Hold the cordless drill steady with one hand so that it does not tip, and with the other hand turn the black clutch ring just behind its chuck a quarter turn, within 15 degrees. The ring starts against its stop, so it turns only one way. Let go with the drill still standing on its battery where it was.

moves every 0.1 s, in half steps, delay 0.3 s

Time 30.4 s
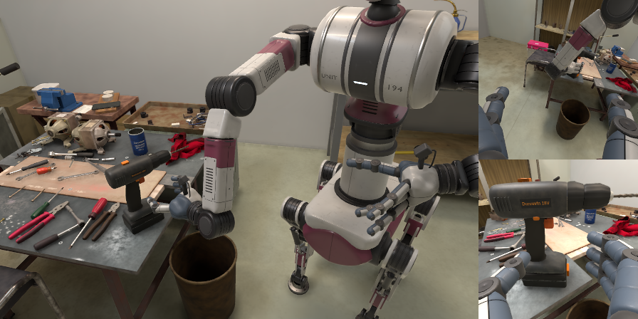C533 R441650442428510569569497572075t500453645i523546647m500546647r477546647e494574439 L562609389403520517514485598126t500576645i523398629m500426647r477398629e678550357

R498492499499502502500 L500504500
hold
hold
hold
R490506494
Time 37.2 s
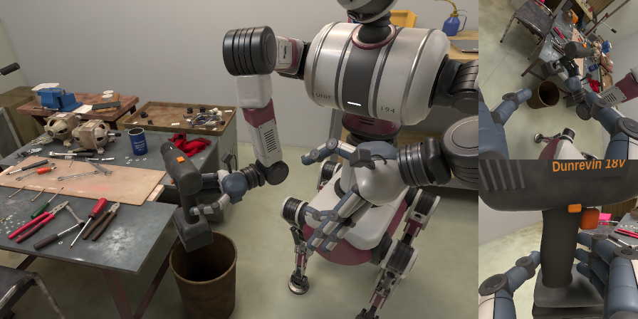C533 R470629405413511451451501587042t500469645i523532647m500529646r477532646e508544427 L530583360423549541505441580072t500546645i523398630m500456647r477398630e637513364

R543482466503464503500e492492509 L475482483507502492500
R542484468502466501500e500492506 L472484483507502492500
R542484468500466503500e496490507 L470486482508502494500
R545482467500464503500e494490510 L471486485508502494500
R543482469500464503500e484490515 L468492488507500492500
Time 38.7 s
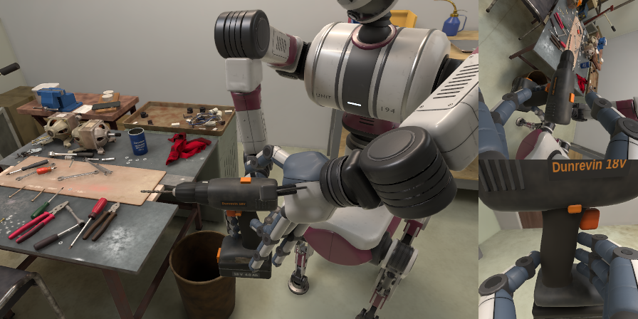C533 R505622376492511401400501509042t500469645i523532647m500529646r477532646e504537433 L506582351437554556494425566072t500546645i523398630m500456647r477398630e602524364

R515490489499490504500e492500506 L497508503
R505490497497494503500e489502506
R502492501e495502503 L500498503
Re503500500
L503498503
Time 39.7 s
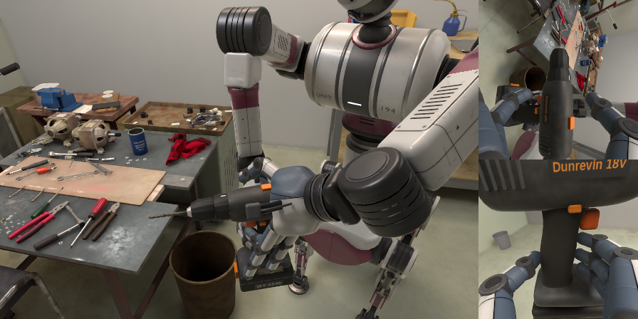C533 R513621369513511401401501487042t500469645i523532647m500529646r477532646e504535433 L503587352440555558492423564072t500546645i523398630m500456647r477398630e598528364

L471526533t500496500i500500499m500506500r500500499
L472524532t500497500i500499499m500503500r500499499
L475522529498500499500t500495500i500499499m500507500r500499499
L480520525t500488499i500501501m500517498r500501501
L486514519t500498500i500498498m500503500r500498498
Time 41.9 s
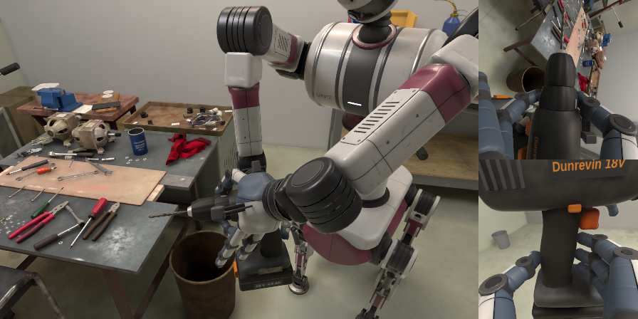C533 R513621369513511401401501487042t500469645i523532647m500529646r477532646e505535433 L492598364441556558490423563039t500529644i523409639m500473646r477409639e589532367

Li500505502r500505502
L503496503
hold
L503496503i500505502r500505502
hold
R502492501497500503500
hold
Le507504492
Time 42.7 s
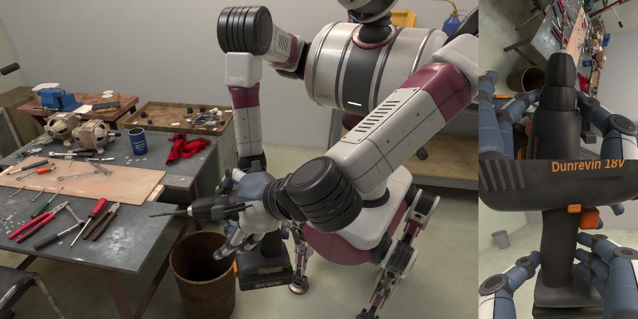C533 R513621369513511401401500487042t500469645i523532647m500529646r477532646e505535433 L492597364441556558490423564039t500529644i523418643m500473646r477418643e589532367

Le522516474
Le533526462
Le534532461
Le532536464
Le529538467
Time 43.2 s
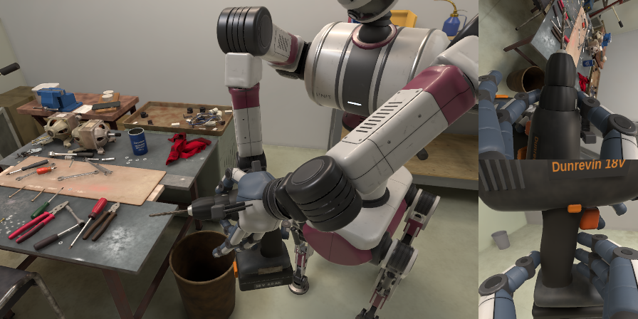C533 R513621369513511401401500487042t500469645i523532647m500529646r477532646e505535433 L492597364441556558490424564039t500529644i523421644m500473646r477421644e591533365

L503496503e526542470
Le525546471
R499492502 Le522548474
Le517550478
Le514550481
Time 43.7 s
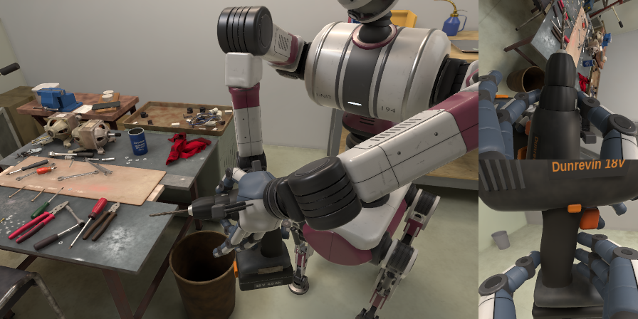C533 R513621369513511401401500487042t500469645i523532647m500529646r477532646e505535433 L492597364441556558490424564039t500529644i523421644m500473646r477421644e599543356

Le512552484
Le509556487
Le508556491
Le502558494
Le500560497
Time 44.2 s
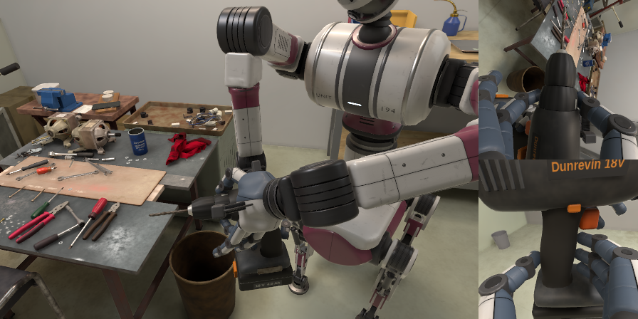C533 R513621369513511401401500487042t500469645i523532647m500529646r477532646e505535433 L492597364441556558490424564039t500529644i523421644m500473646r477421644e603556350

Le498556499
L502498501496500499500
L503496503489500498500
L502492504477500499500
L502494504470500498500e504470501
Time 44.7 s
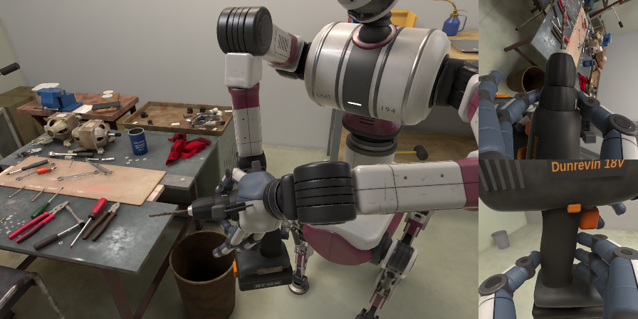C533 R513621369513511401401500487042t500469645i523532647m500529646r477532646e505535433 L492597364441556558490424564039t500529644i523421644m500473646r477421644e604571349

L502496504466500497500
L502494504464500495500
L502494504461500495500
L502494507461500495500
L502494507464500495500
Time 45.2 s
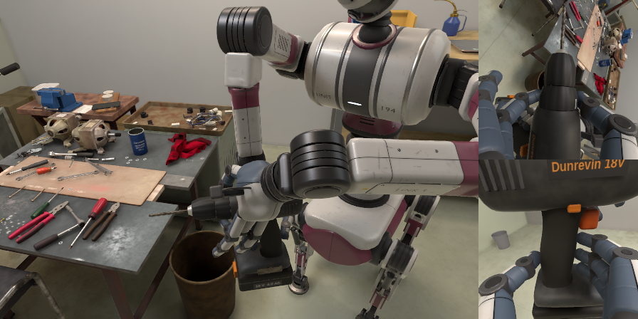C533 R513621369513511401401500487042t500469645i523532647m500529646r477532646e505535433 L492597364443568545488439578039t500529644i523421644m500473646r477421645e604565349

L503494505464502495500e494460510
L500494506463502494500
L500494506463500494500
L502494507463500497500
L502494507463500497500
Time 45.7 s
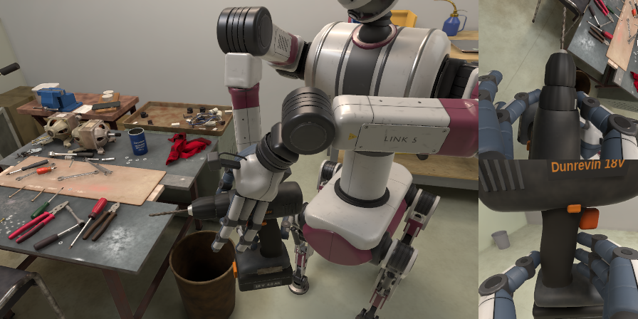C533 R513621369513511401401500487042t500469645i523532647m500529646r477532646e505535433 L492597364446582519487469594039t500529644i523421644m500473646r477421645e604553351

L502494507463500497500e486464519
L502496507463500494500
L502496507464500495500
L500496506463500497500
L502496507461502495500
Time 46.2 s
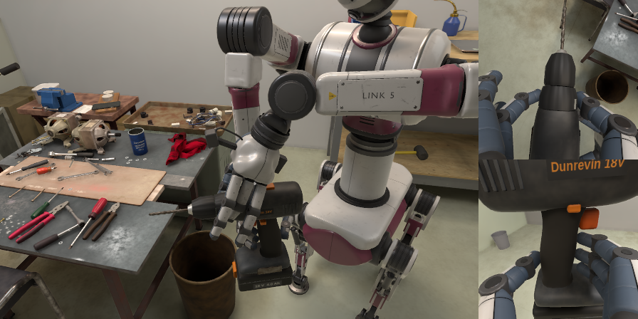C533 R513621369513511401401500487042t500469645i523532647m500529646r477532646e505535433 L492597365449586490486503599039t500529644i523421644m500473646r477421645e600542356

L502498507463502494500
L502498507464500495500
L502498507464500495500e472480532
L502496507466500497500
L500496506469500496500
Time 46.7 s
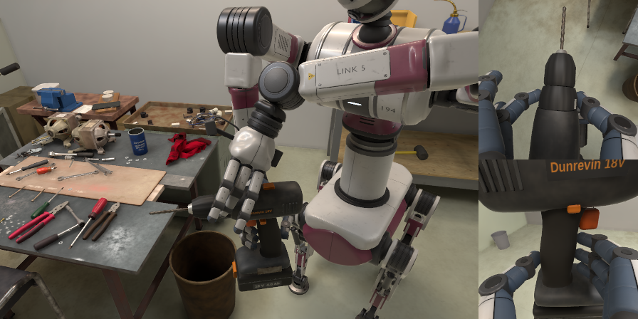C533 R513621369513511401401500487042t500469645i523532647m500529646r477532646e505535433 L492597365453580462488537592039t500529644i523421644m500473646r477421645e594533363

L502496504477500499500
L502496504486500498500
hold
hold
hold
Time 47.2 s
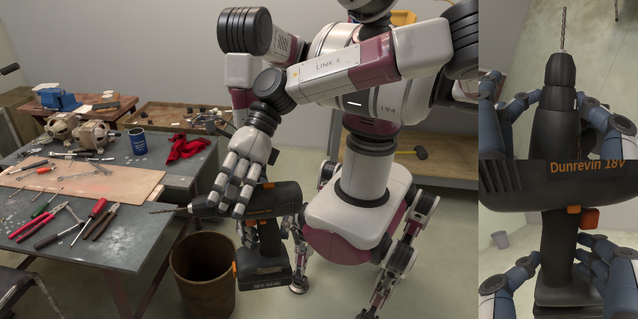C533 R513621369512510401401500487042t500469645i523532647m500529646r477532647e505535433 L492597366455567441490561578039t500529644i523421645m500473646r477421645e587529371

Lt500482495m500528490
Lt500496499m500507499
Lt500501500m500499500
Lt500502500m500498500
Lt500503500m500497500
Lt500503500m500497500
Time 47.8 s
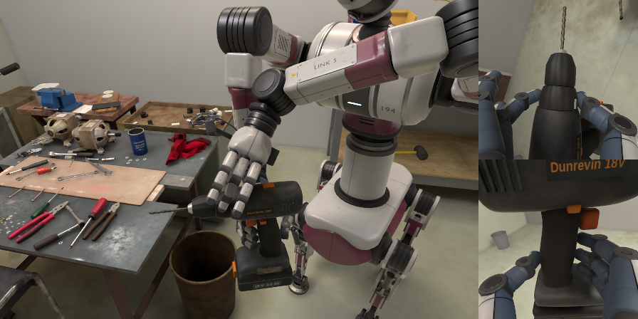C533 R513621369512511401401500487042t500469645i523532647m500529646r477532646e505535433 L492597366456566439490564577041t500530645i523421645m500472646r477421645e586528372

hold
hold
Li500491495m500498500r500491495
Lt500501500i500484491r500484491
L502498504t500506500i500483490m500494500r500483490
